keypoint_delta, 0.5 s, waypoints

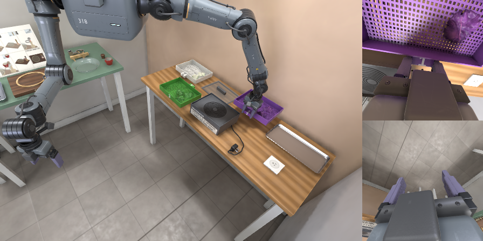R -495 717 407, 0 100 0, -100 0 10, 94. L 472 792 837, 0 100 0, 65 0 -76, 49. Base. Camera 876, 5 73 69, 100 -7 0

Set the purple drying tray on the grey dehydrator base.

R500500500 L418449488493499508507499494
